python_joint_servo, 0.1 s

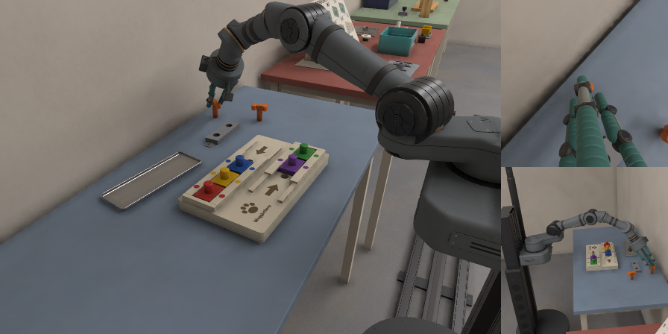R joints -21 40 63 52 -28 35 -10, 824 -218 62, 50 -35 -79, -18 -93 31, 31. Torso joints 685. Base. Camera 161 763 555, 40 -74 -54, -88 -47 0
arm.servo_j([-0.358, 0.703, 1.100, 0.900, -0.492, 0.610, -0.170])
arm.gripper.move(0.031)
torso.move(0.685)
base.move(0.000, 0.000, 0.000)

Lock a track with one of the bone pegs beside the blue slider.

arm.servo_j([-0.360, 0.706, 1.099, 0.904, -0.490, 0.606, -0.170])
arm.gripper.move(0.013)
